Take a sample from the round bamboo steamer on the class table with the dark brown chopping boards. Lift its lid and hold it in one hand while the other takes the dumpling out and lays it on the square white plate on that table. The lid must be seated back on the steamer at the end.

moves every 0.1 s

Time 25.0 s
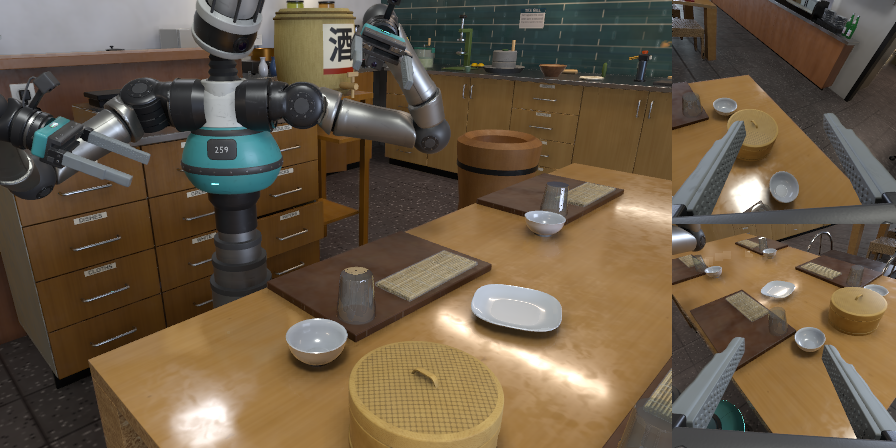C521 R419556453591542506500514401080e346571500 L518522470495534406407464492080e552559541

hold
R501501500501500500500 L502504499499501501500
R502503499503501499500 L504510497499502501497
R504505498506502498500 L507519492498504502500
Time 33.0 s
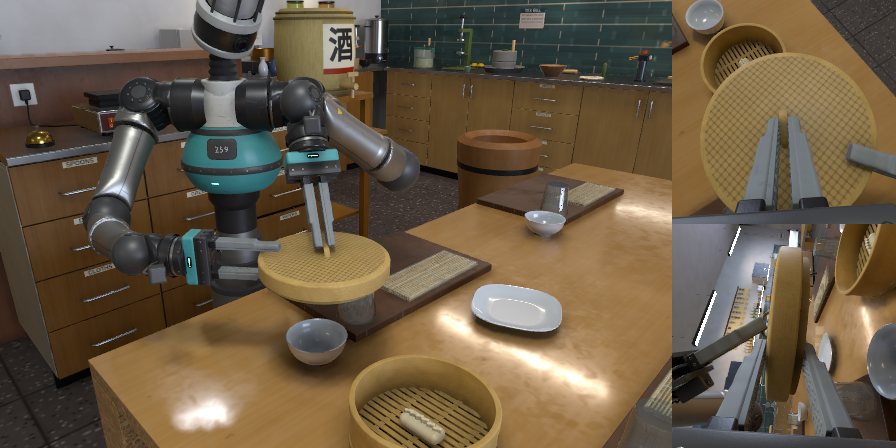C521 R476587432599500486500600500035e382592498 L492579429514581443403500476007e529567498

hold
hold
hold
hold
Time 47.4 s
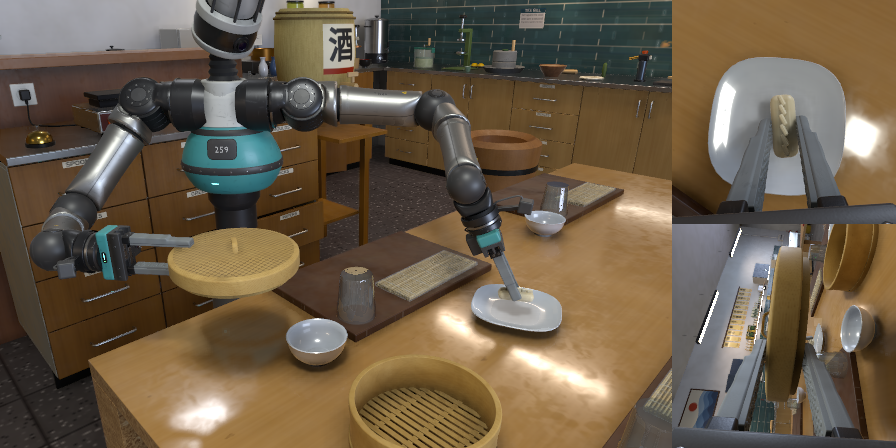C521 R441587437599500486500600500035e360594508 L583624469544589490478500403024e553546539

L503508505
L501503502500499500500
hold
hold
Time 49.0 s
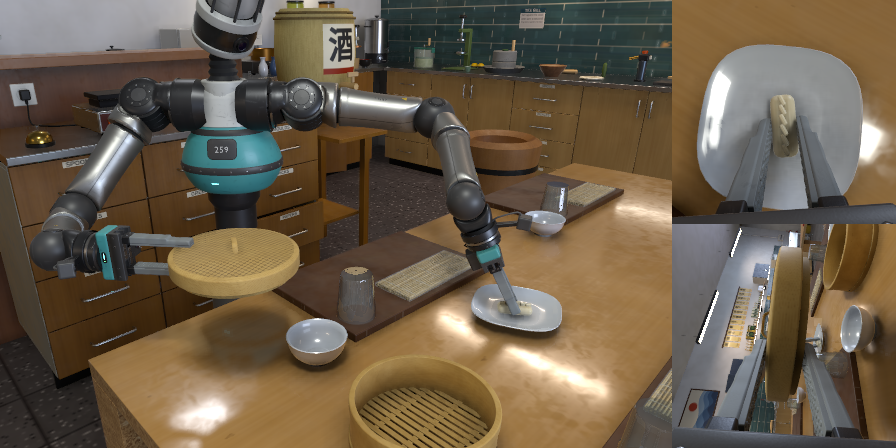C521 R441587437599500486500600500035e360594508 L583632470544589490479500402029e553549537

hold
hold
hold
hold
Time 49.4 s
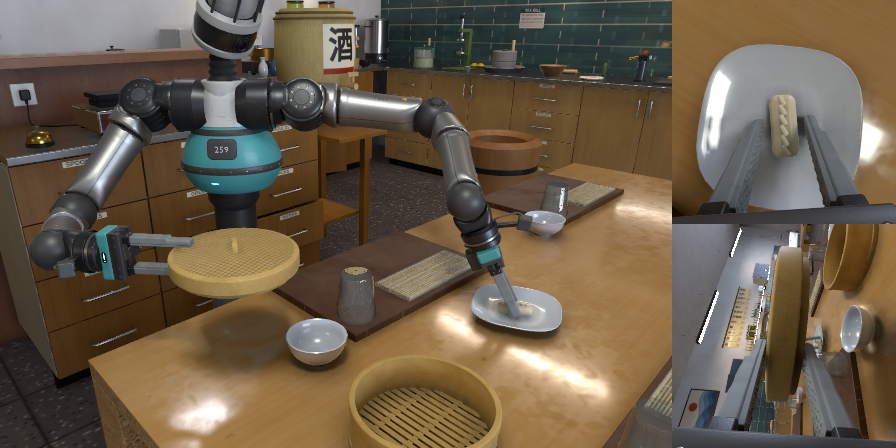C521 R441587437599500486500600500035e360594508 L583632470544589491479500402041e553550537

L498494500
L496486501
L494475501
L491467501
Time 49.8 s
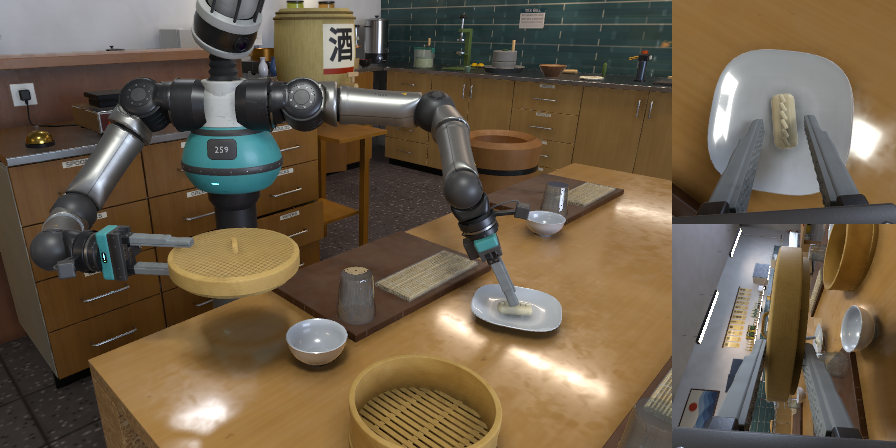C521 R441587437599500486500600500035e360594508 L581625470544589490479500402041e553546539

L484463498500503500500
L477464494500506499497
L468468488499510499500
L460471483499513499500
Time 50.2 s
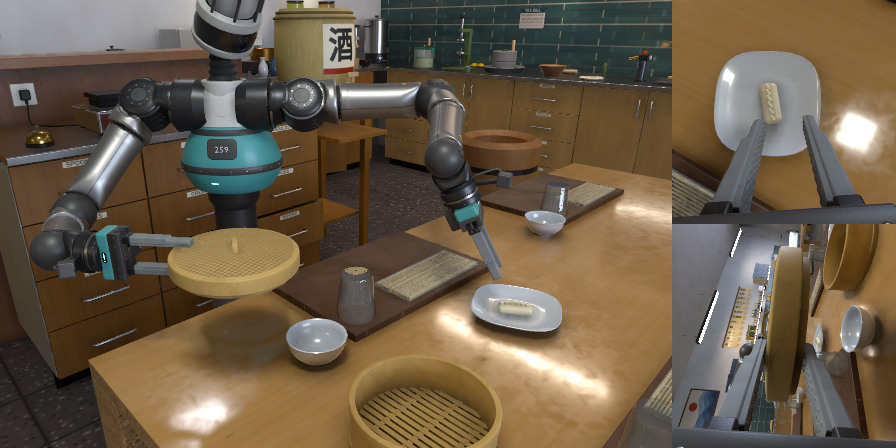C521 R441587437599500486500600500035e360594508 L570610467544588484468499405038e554540542

L456473481499514499500
L456475480499515499500
L456475480499516498500
R501499500 L455475480499516498497
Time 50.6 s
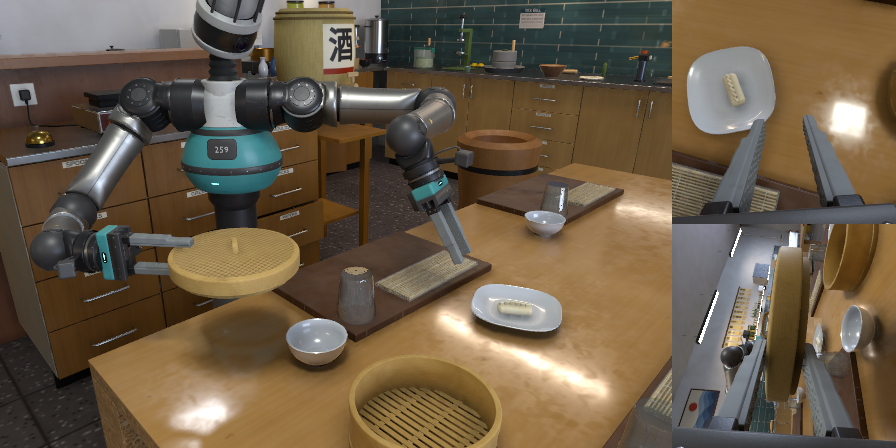C521 R441587437599500486500600500035e360594508 L551598459542587473448498415038e553544538

R506499499 L455474480499515499500
R515499498 L456474480498515499500e494518475
R526499497 L456475481498516499500
R535499496 L455474481499516498500
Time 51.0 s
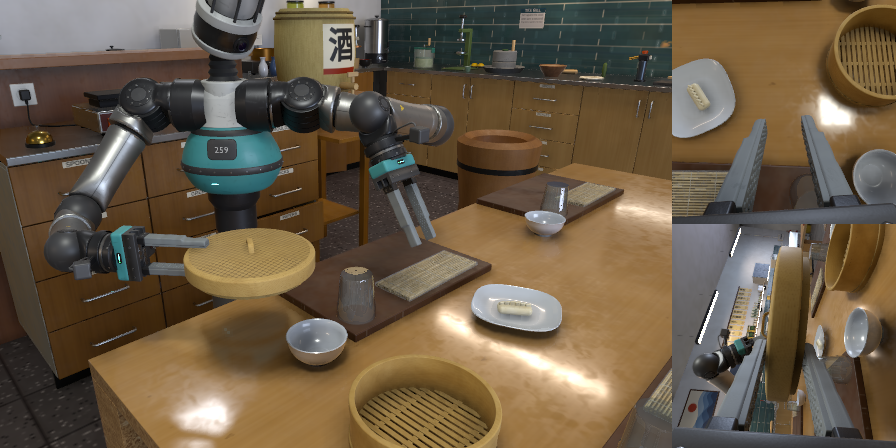C521 R449587436599500486500600500035e363594506 L531586451536585461429498429035e551552528

R544499495 L455475480499515498500
R549500494 L455474480499515499496e485506465
R546499495 L456475481499516499500e485493467
R539498496 L456474481498516499500e485484470
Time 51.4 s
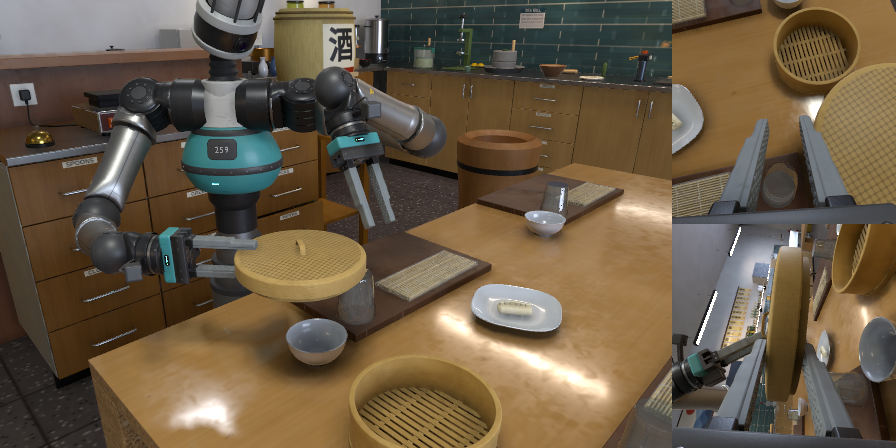C521 R469587433599500486500600500035e376594500 L512575443528583452415499447031e544554512

R529499497 L455475480498515499500e483480470
R519499498 L455476480498515499500e485478474
R509501499 L462486482498515499500e487485481
L471495483498514499497
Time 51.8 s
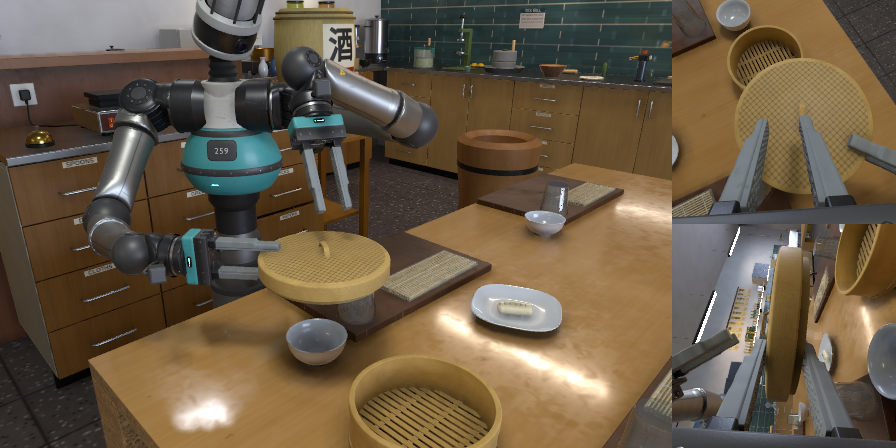C521 R476587432599500486500600500035e382593498 L494567435518582445405499468031e537546501

L483505487499511499500
L493510492499507499500
L499507496
hold
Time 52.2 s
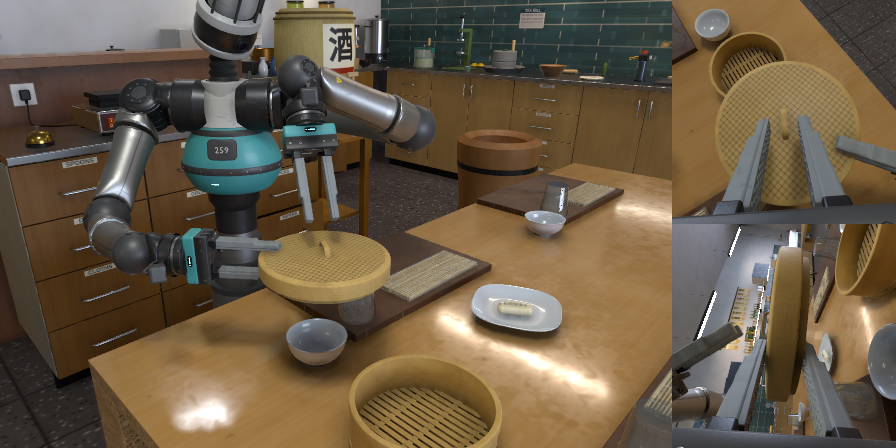C521 R476587432599500486500600500035e382593498 L491570432514581443403500476028e536548500

hold
hold
R500499500
hold
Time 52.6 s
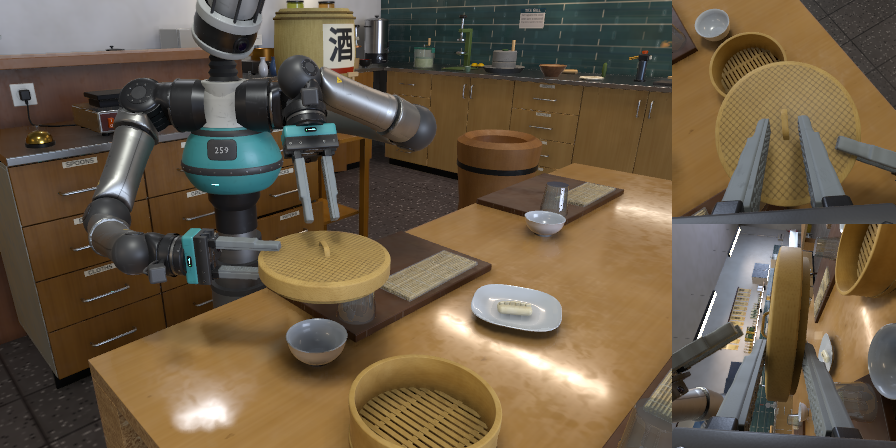C521 R476587432599500486500600500035e382593498 L491570432514581443403500476028e536548500

hold
L501505499
L501511497
L502516495
